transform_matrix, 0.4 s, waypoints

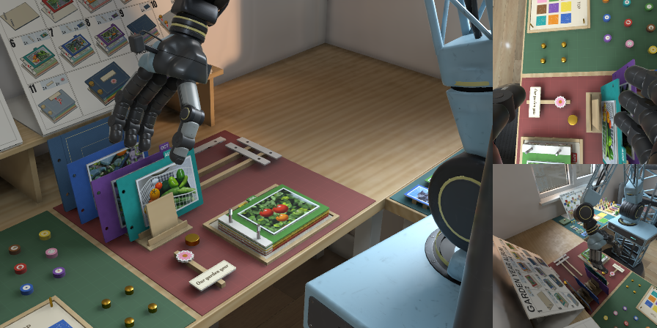R 539 231 209, -19 53 -82, 98 7 -18, 107, tips 0 -69 176, 30 63 178, 0 62 178, -30 61 178. Camera -335 735 747, 68 -54 -50, -62 -78 0
matrix: 0.034 0.981 -0.190 0.539 0.842 0.074 0.534 0.231 0.538 -0.178 -0.824 0.209; gripper: 0.107; thumb: 0.000 -0.069 0.176; index: 0.030 0.063 0.178; middle: 0.000 0.062 0.178; ring: -0.030 0.061 0.178

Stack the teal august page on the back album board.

matrix: 0.138 0.989 -0.047 0.570 0.583 -0.043 0.811 0.137 0.800 -0.139 -0.583 0.206; gripper: 0.078; thumb: 0.000 -0.056 0.176; index: 0.030 0.044 0.178; middle: 0.000 0.043 0.178; ring: -0.030 0.043 0.178
